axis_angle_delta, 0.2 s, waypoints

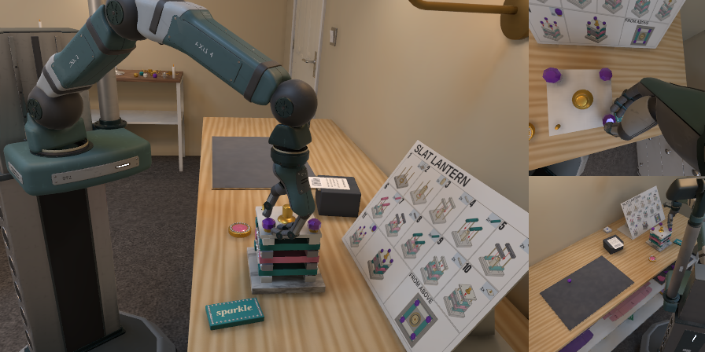R 594 204 160, -60 -9 -80, 79 12 -60, 21, tips 15 29 124, 21 65 125, 4 65 125. Base. Camera 1082 -292 545, -67 63 -39, 67 74 5

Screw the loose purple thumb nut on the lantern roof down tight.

position: -0.1 0.2 0.0; rotation: 0.00 0.00 1.00 15.1; gripper: 2.1; thumb: 0.0 0.0 0.0; index: 0.0 0.0 0.0; middle: 0.0 -0.1 0.0
base: 0.0 0.0 0.0
